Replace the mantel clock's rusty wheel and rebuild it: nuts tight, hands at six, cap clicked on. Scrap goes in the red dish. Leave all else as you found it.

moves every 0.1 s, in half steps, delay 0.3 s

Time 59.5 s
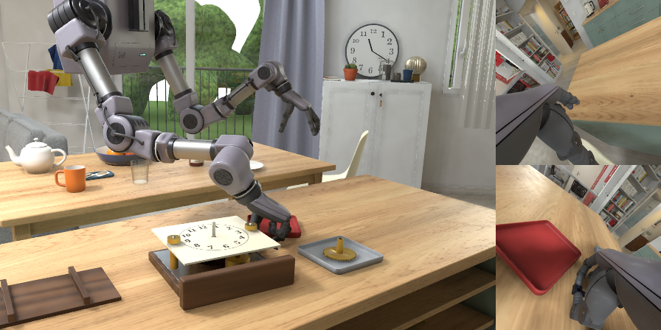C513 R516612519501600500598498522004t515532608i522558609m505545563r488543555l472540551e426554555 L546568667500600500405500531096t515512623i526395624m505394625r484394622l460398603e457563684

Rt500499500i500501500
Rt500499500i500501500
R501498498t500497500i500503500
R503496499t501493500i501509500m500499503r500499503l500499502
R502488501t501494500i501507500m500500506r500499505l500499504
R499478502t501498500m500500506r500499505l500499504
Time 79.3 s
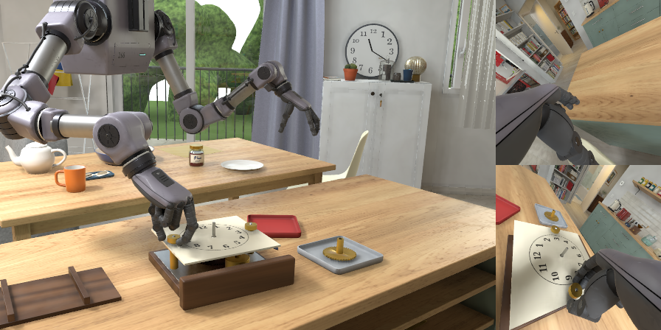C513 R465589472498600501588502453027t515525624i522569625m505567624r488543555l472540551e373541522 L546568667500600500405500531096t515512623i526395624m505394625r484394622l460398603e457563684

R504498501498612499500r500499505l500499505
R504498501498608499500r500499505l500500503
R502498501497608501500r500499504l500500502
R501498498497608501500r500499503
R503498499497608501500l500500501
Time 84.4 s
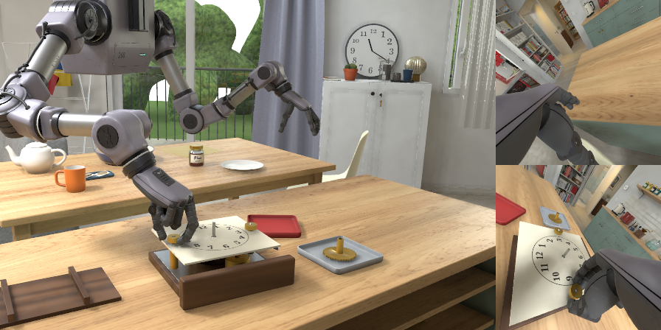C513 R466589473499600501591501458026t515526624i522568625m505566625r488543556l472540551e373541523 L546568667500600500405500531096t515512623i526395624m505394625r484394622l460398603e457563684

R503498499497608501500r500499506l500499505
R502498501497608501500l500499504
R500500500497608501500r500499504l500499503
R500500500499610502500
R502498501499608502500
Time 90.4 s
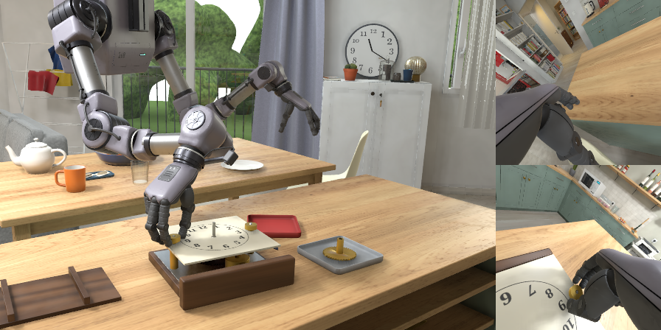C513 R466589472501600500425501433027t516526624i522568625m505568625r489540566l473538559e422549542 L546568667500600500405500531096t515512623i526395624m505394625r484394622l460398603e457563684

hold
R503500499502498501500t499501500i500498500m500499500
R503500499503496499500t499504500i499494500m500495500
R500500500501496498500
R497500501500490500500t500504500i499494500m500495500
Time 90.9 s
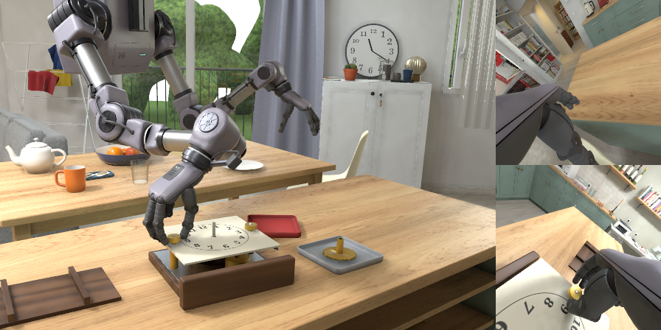C513 R466589472500600500418500443027t515526624i522568625m505568625r489540566l473538559e426546541 L546568667500600500405500531096t515512623i526395624m505394625r484394622l460398603e457563684

R500502500500456500500t500499500i500499500m500495500
R500502500500418500500t500501500i500498499m500499500
R499502502500398500500t501510498i499494498m500496498r500500499l500500499
R499500502500394500500t502519495i499490497m500494497r500500497l500500497
R502500501500394500500t502523492i499487496m500492496
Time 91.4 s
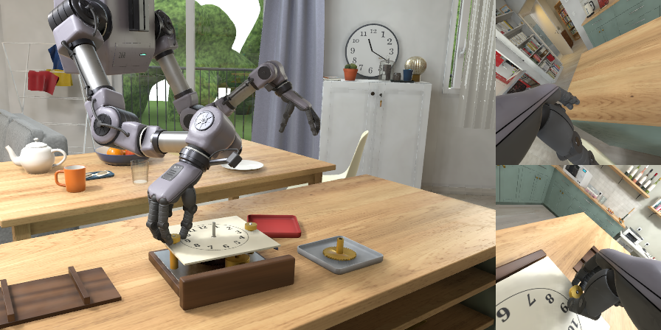C513 R466589472500600500439500421021t515527624i522563626m505563626r489540566l473538559e417552542 L546568667500600500405500531096t515512623i526395624m505394625r484394622l460398603e457563684

R500500500501396498500i499486495m500492496r500500497l500500498
R500498500501396498500t502522492i499485495m500491496r500500497l500500498
R500498500501394498500l500500498
R500498500501392498500r500500497l500500498
R500498500503394499500
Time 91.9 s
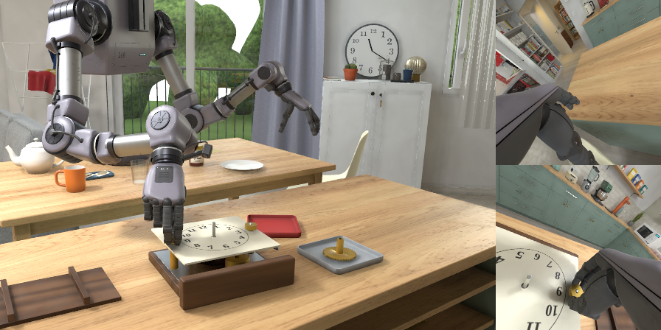C513 R466589472499600500528500404017t515530624i522563626m505561624r489540562l473538556e389555536 L546568667500600500405500531096t515512623i526395624m505394625r484394622l460398603e457563684

R500498500503394499500r500501497l500501498
R498500499503396499500
R498500499503398499500
R498500499503400499500r500501499l500501498
R498498499501406498500
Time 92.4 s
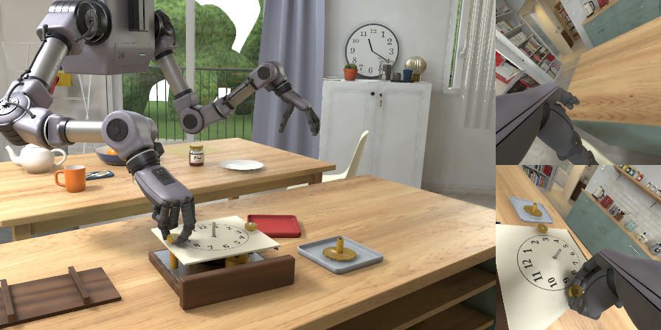C513 R466589473499600500594501466017t514530624i522563626m505561625r488541558l473538553e373539521 L546568667500600500405500531096t515512623i526395624m505394625r484394622l460398603e457563684

R498498499500410500500
R499498497500414500500r500501499l500501499
R500498500502420501500
R500498500500448500500
hold
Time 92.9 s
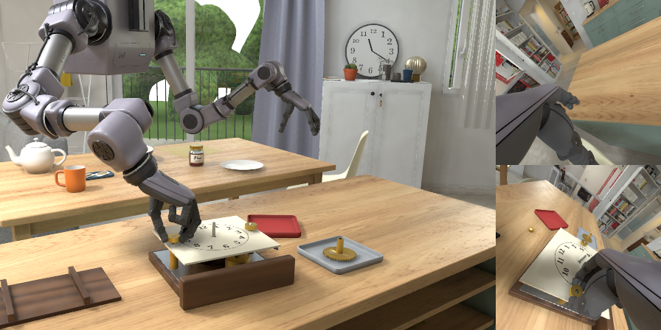C513 R466589472500600500589500545016t515530624i522563626m505561625r488542556l472540551e389535516 L546568667500600500405500531096t515512623i526395624m505394625r484394622l460398603e457563684

hold
R500498500499500502500t502515496i499489497m500495499
hold
Rm500494498
Rt501512497i499492498m500496498
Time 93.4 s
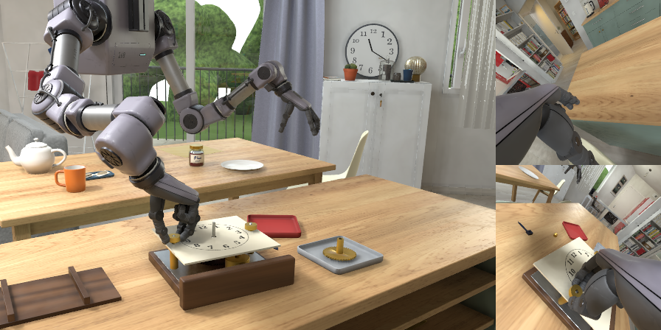C513 R466589472500600500577500564017t515530624i522563626m505561625r488543556l472540550e399533517 L546568667500600500405500531096t515512623i526395624m505394625r484394622l460398603e457563684

R498500499500502500500t500504499i500497499m500499499
R498500499500510500500t500500499i500501500m500501500
R499500497500536500500t500499500
R499500497500564500500i500501500m500501500
R498500499500582500500t500499500m500501500
R499502502500590500500t500497500i500503500m500503500
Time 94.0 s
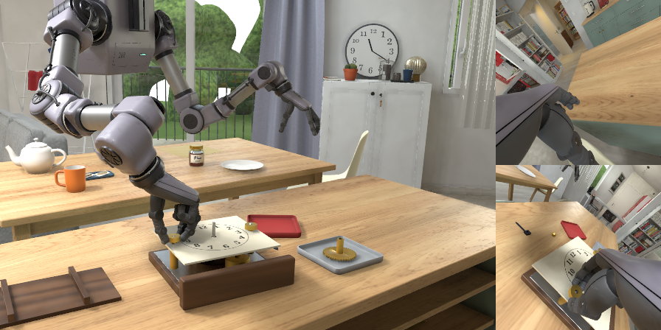C513 R466589472500600500583500556020t514528624i522564626m505562625r488543556l472540550e395534517 L546568667500600500405500531096t515512623i526395624m505394625r484394622l460398603e457563684

R501500503500596500500i500504500m500504500
R501500503499600497500i500504499m500504499
R502500501499604497500r500500501l500500501
R504500501499604497500t501500500m500501500r500499505l500499504
R504500499498606499500i500499500r500497506
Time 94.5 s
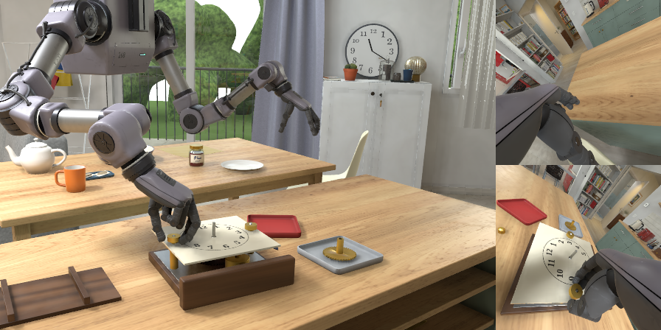C513 R466589472499600500598501480028t514525624i522568626m505567625r488543556l472540550e374536519 L546568667500600500405500531096t515512623i526395624m505394625r484394622l460398603e457563684

R503500499498606499500r500498507l500499504
R501500498498608499500t500501500r500499505l500499504
R501500498497608501500l500499504
R502500501499606502500r500500502l500499504
R502500501499606502500
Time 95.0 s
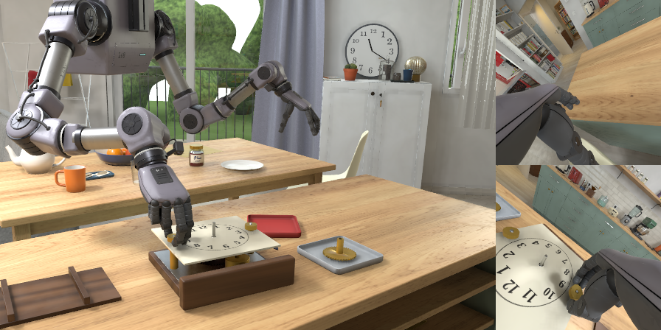C513 R466589472501600501543500410028t515525624i522568625m505568625r489540564l473539556e383552533 L546568667500600500405500531096t515512623i526395624m505394625r484394622l460398603e457563684

R500500500499608502500
R500500500499608502500
R502498501501606503500
R502498501501598504500
R500498500501566504500
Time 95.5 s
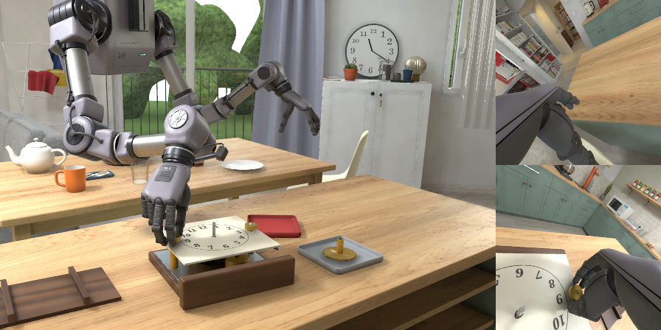C513 R466589472502600500453501412027t515526624i522568625m505568625r489540566l473538560e412554542 L546568667500600500405500531096t515512623i526395624m505394625r484394622l460398603e457563684

hold
R497502503
R499500502500500500500
hold
Rt500501500i500498500m500498500
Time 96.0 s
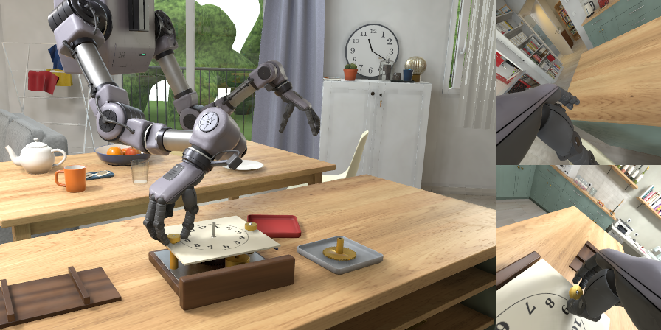C513 R466589472500600500418500443027t515526624i522568625m505568625r489540566l473538560e426546541 L546568667500600500405500531096t515512623i526395624m505394625r484394622l460398603e457563684

R500500500500498500500t500504500i500495500m500495500
R500500500500496500500t500504500i500495500m500495500
R500500500500496500500t500504500i499495500m500495500
R500500500500490500500t500499500i500499500m500495500
R502502501500456500500t500505499i500497499m500498499
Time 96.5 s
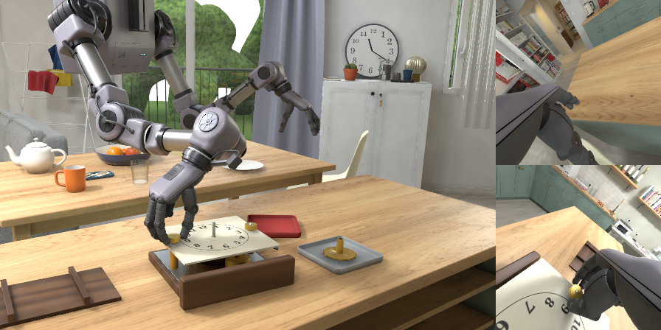C513 R466588472500600500419500442021t515528624i522565626m505564625r489540566l473538560e426546541 L546568667500600500405500531096t515512623i526395624m505394625r484394622l460398603e457563684

R502502501500420500500t501514496i499493497m500495497r500500498l500500498
R499502502500400500500t502521493i499490496m500492495r500500497
R500500500500394500500t502522492i499489496m500490495l500500497
R500498500500396500500t502521493i499489497m500491496r500500497
R500498500501396498500r500500497l500500498
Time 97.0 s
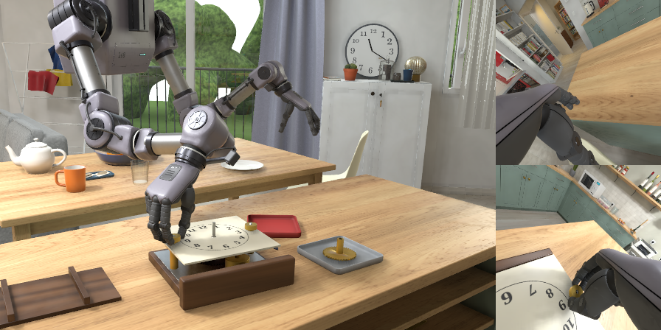C513 R466589472500600500455500411017t515530624i522563625m505563625r489540564l473538558e412554543 L546568667500600500405500531096t515512623i526395624m505394625r484394622l460398603e457563684

R500498500501396498500l500500498
R500498500501396498500r500500497l500500498
R500500500501396498500
R498500499501394498500r500501497l500501498
R498498499503394499500
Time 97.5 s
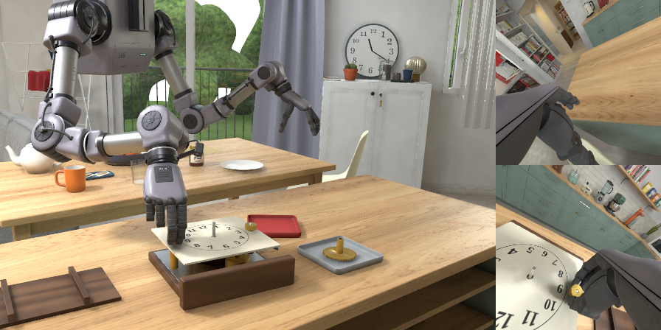C513 R466589473499600500544500410017t515531624i522563625m505562624r489540560l473538555e384553534 L546568667500600500405500531096t515512623i526395624m505394625r484394622l460398603e457563684

R499500497503396499500
R499500497503398499500r500501499l500501498
R499500497503402499500
R499500497503408499500
R501498498503412499500t501520493m500491497r500501499l500501499
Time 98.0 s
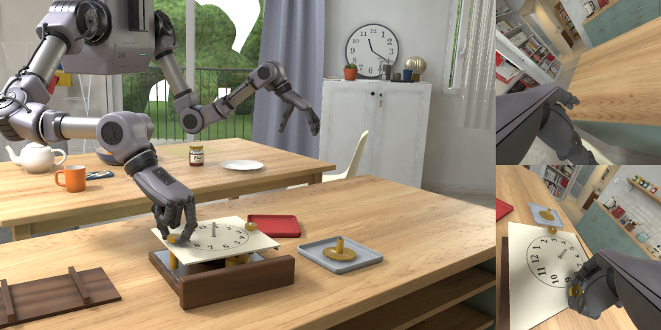C513 R466589473499600499598501481017t515531624i522563625m505562624r488541557l473539553e373537519 L546568667500600500405500531096t515512623i526395624m505394625r484394622l460398603e457563684

R501498498502412501500
R501498498502422501500
R503498499502450501500
hold
hold
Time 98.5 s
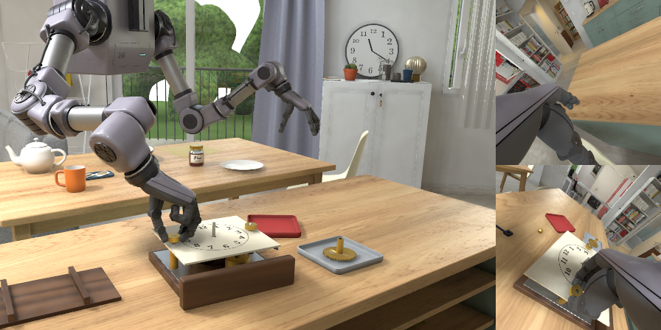C513 R466589472500600500583500555017t516531624i522563625m505562625r488543556l472540551e394534517 L546568667500600500405500531096t515512623i526395624m505394625r484394622l460398603e457563684

R500498500500500500500
hold
hold
hold
Rt499520493
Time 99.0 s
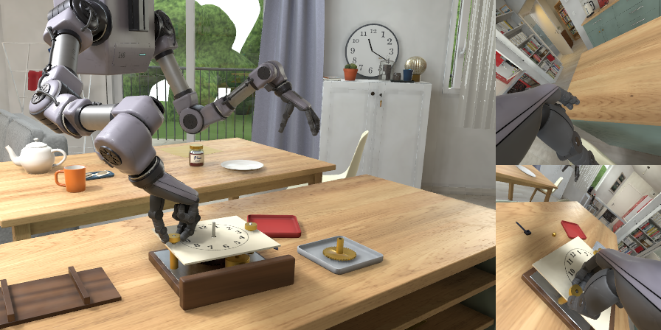C513 R466588472500600499578500562017t516531624i522563625m505562625r488543556l472540551e398533517 L546568667500600500405500531096t515512623i526395624m505394625r484394622l460398603e457563684

Rt499511497i500494498m500496498
R503500499500504500500t501500500i500499500m500499500
R503500499500522500500t501500500i500501500m500501500
R501500498499552502500t501500500
R498500499499574502500t500500499i500501500m500502500
R499502502500584500500i500501500
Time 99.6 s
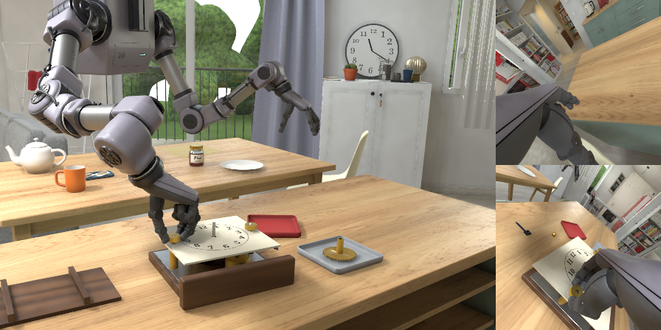C513 R466588472500600500580500560019t516529624i522564626m505563625r488543556l472540551e396534517 L546568667500600500405500531096t515512623i526395624m505394625r484394622l460398603e457563684

R501502503501590498500t500497500i500503500m500503500
R501500503501596498500t500498500
R502500501499600497500
R502500501499604497500m500502500r500498504l500498504
R502500501499604497500t499500500r500499505l500499504
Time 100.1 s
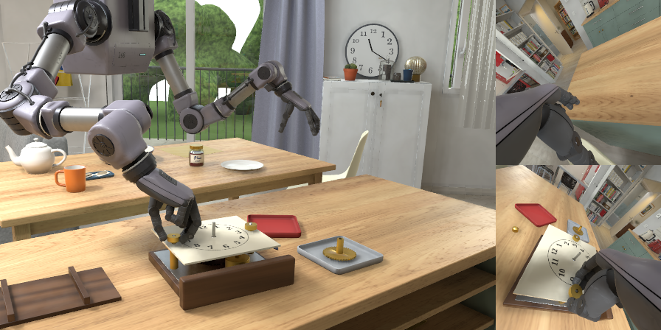C513 R466589472499600500600501497024t516527624i522567626m505566625r488543556l472540551e375536518 L546568667500600500405500531096t515512623i526395624m505394625r484394622l460398603e457563684

R503500499498606499500r500500507l500499504
R501502498497608501500r500499506l500499505
R501502498499606502500r500499505
R501502498499604502500r500499503l500499503
R501500498499604502500
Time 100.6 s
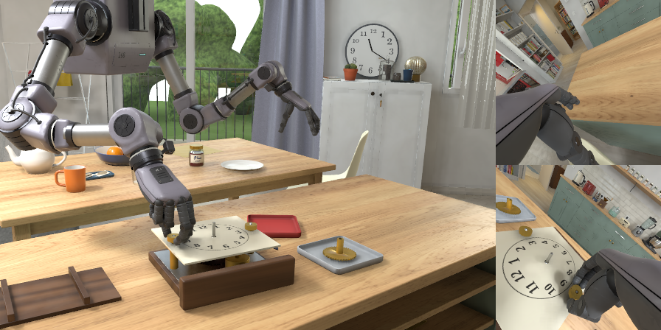C513 R466588472501600500558500419027t515526624i522568626m505568625r488542562l473539555e381551532 L546568667500600500405500531096t515512623i526395624m505394625r484394622l460398603e457563684

R500500500501608504500l500500501
R502500501501608504500
R502500501501604503500
R499500502501604503500
R499500502501584503500
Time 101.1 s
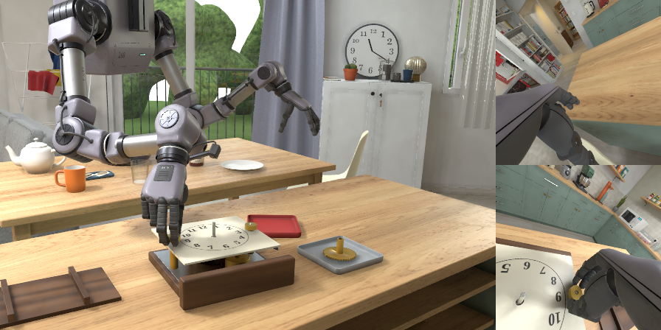C513 R466588472501600500469501405027t515526624i522568626m505568625r489540566l473538559e410555542 L546568667500600500405500531096t515512623i526395624m505394625r484394622l460398603e457563684

R501498503501544504500
hold
hold
R500500500500500500500
hold
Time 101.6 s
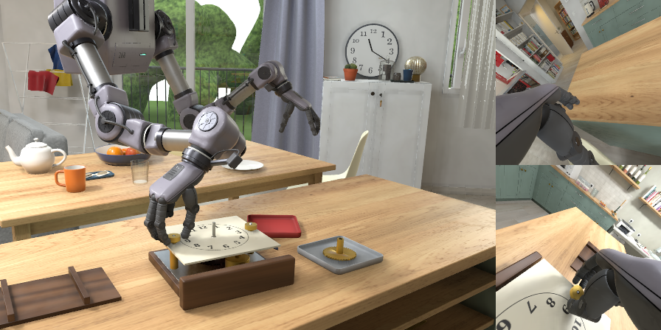C513 R466588472500600500418500443027t515526624i522568626m505568625r489540566l473538559e426546541 L546568667500600500405500531096t515512623i526395624m505394625r484394622l460398603e457563684

R500500500
Rt500502500i500495499m500497500
R500500500500498500500t500504500i499494499m500495500
R500500500500496500500i500495500
R500500500500496500500t500503500i500501500m500495500
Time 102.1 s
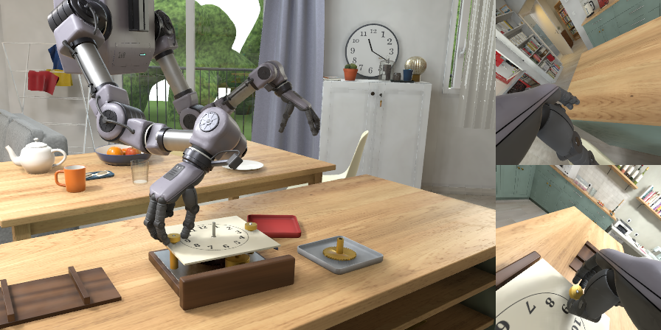C513 R466588472500600500418500443026t515526624i522567625m505567625r489540566l473538559e426546541 L546568667500600500405500531096t515512623i526395624m505394625r484394622l460398603e457563684

R500500500500472500500i500499499m500498499
R500500500500430500500t501511497i500494498m500495498r500500498l500500498
R500502500500398500500t501515495i499492498m500493496r500500497
R499500502500386500500t501511497i500495499m500494497l500500497
R497500501500386500500t500512497i500495499m500493498r500500497
